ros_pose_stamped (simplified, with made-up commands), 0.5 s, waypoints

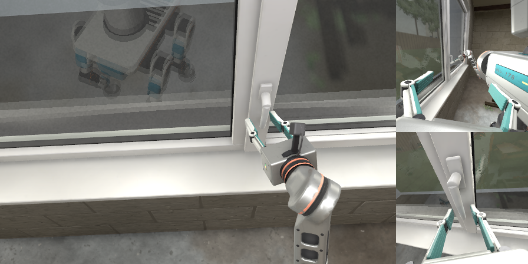R 337 -687 1104, 84 -18 -51, -21 -98 0, 48. L 365 60 1250, -22 -97 -7, -96 23 -17, 144. Camera 16 -386 2004, 38 -16 -91, -50 -87 -5
right_pose: {position: {x: 0.3369, y: -0.6873, z: 1.1039}, orientation: {x: 0.865, y: -0.093, z: 0.490, w: 0.052}}
right_gripper: {position: 0.0481}
left_pose: {position: {x: 0.3652, y: 0.0601, z: 1.2498}, orientation: {x: 0.407, y: -0.608, z: 0.470, w: 0.494}}
left_gripper: {position: 0.1440}

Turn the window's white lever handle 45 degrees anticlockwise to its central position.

right_pose: {position: {x: 0.3379, y: -0.6876, z: 1.1034}, orientation: {x: 0.865, y: -0.093, z: 0.490, w: 0.052}}
right_gripper: {position: 0.0043}
left_pose: {position: {x: 0.3651, y: 0.0601, z: 1.2497}, orientation: {x: 0.406, y: -0.607, z: 0.470, w: 0.495}}
